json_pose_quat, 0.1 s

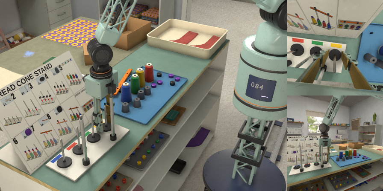R 661 -526 37, 0 0 -100, -100 4 0, 57. Base. Camera 1592 202 931, -73 -42 -54, -50 87 1
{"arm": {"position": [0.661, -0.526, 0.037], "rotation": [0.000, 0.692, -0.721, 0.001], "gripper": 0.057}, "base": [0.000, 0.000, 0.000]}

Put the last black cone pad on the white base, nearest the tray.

{"arm": {"gripper": 0.067}}
